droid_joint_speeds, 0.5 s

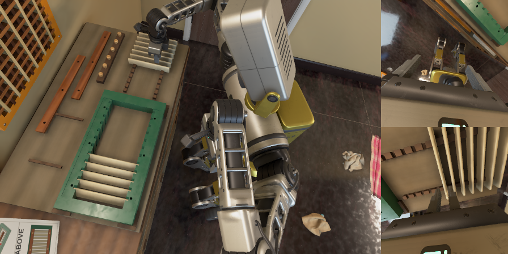R joints 81 98 -78 126 -89 94 -129, 288 -410 106, -2 -5 -100, -39 -92 6, 18. L joints 127 37 -77 130 -44 96 -81, 216 103 285, 0 0 -100, 0 -100 0, 110. Torso joints 364. Base. Camera 403 340 950, -20 -42 -89, -97 20 12

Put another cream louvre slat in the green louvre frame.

[-0.18, 0.00, -0.16, -0.01, -0.18, -0.29, 0.01, 0.84, 0.00, 0.00, 0.00, 0.00, 0.00, 0.00, 0.00, 0.00, 0.000, 0.000, 0.000, 0.000]
